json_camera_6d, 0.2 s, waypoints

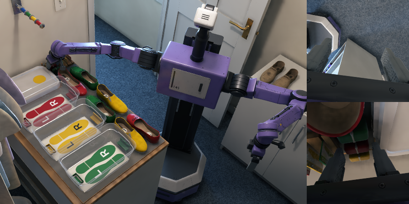R -604 -226 2001, -43 33 84, -70 46 -54, 51. L 447 262 1519, -11 69 72, -30 67 -68, 94. Base. Camera 2204, 11 -69 -72
{"right": {"position": [-0.604, -0.226, 2.001], "rotation": [0.568, 0.822, -0.029, -0.700, 0.464, -0.542], "gripper": 0.051}, "left": {"position": [0.447, 0.262, 1.519], "rotation": [0.947, 0.292, -0.135, -0.303, 0.667, -0.681], "gripper": 0.094}, "base": [0.000, 0.000, 0.000]}

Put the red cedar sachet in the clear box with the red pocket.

{"right": {"position": [-0.606, -0.223, 2.008], "rotation": [0.568, 0.822, -0.029, -0.700, 0.464, -0.542], "gripper": 0.042}, "left": {"position": [0.447, 0.261, 1.519], "rotation": [0.947, 0.292, -0.135, -0.303, 0.667, -0.681], "gripper": 0.094}, "base": [0.000, 0.000, 0.000]}
